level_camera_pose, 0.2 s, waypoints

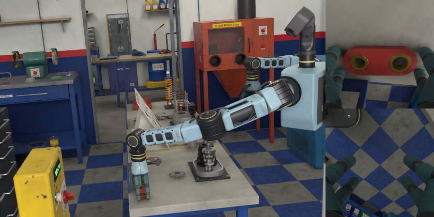R 435 513 2028, 0 100 0, -78 0 63, 66, tips 19 -41 131, 19 41 131, -19 42 131, -19 -41 131. L -134 701 1494, 0 100 0, 19 0 -98, 110, tips 19 63 131, 19 -63 131, -19 -63 131, -19 63 131. Base. Camera 1517, -2 24 97, 100 7 0
R609628757500600500422500563066t500500500i500500500m500500500r500500500 L466675624500600500519500402110t500500500i500500500m500500500r500500500 B500500500

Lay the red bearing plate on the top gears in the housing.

R609628757500600500422500563067t500499500i500501500r500499500 L466675624499600500520500402107t500498500i500503500m500503500r500497500
